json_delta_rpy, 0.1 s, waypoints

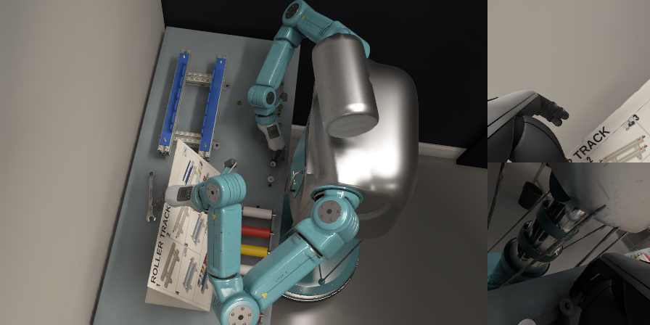R 203 -131 786, 0 0 -100, -51 86 0, 17, tips 18 25 106, 17 70 108, 6 44 74. L 419 236 1142, 0 0 -100, -100 0 0, 96, tips 15 12 123, 21 -106 124, 4 -106 125. Base. Camera 262 657 2365, 2 -42 -91, -99 -14 4

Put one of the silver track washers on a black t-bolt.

{"right": {"position": {"x": 0.7, "y": 0.1, "z": -0.1}, "grip": 0.17, "thumb": {"thumb_x": 0.0, "thumb_y": 2.5, "thumb_z": 0.0}, "index": {"index_x": 0.0, "index_y": -2.5, "index_z": 0.0}, "middle": {"middle_x": 0.0, "middle_y": 0.0, "middle_z": 0.1}}, "left": {"position": {"x": -0.3, "y": -0.5, "z": 0.1}}, "base": {"forward": -0.1, "left": -0.1, "turn_left": 0.0}}
